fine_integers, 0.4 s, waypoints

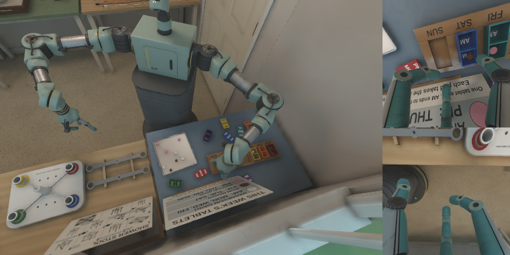R 443 -366 99, 0 0 -100, 1 -100 0, 62, tips 0 -85 146, 13 8 147, -14 8 147. L 478 418 60, -1 0 -100, -70 71 1, 59, tips 0 72 147, 18 -10 133, -18 -10 133. Base. Camera 759 251 959, -47 -4 -88, -22 97 7
44346,-36580,9889,-31399,-161,77,6190,0,-8529,14635,1347,794,14679,-1370,811,14656,47771,41844,6040,11900,-29028,-94,5938,0,7244,14709,1769,-992,13286,-1783,-981,13277,0,0,0

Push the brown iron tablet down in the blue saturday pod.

44314,-36582,9912,-31399,-159,67,6105,0,-8458,14645,1330,774,14672,-1365,799,14660,48228,41046,4474,11278,-29294,43,5918,0,7164,14663,1711,-955,13259,-1787,-976,13286,2,5,-6
